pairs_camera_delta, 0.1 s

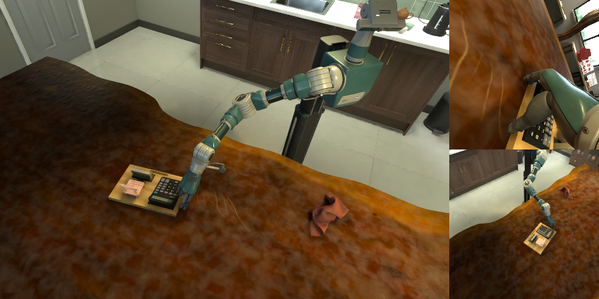R -167 210 1268, -35 60 72, -24 69 -69, 96, tips 15 -12 123, 24 106 124, 5 105 125, -10 40 66, -21 40 59. Base. Camera 1840, 7 -70 -71

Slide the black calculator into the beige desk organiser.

position x=+17 y=-15 z=-19 rotation rx=+0.1 ry=+0.2 rz=+0.3 thumb thumb_x=+0 thumb_y=-1 thumb_z=+0 index index_x=+0 index_y=+0 index_z=+0 middle middle_x=-1 middle_y=+0 middle_z=+0 ring ring_x=+0 ring_y=+0 ring_z=+0 little little_x=+0 little_y=+0 little_z=+0 | base forward=+0 left=+0 turn_left=+0.0
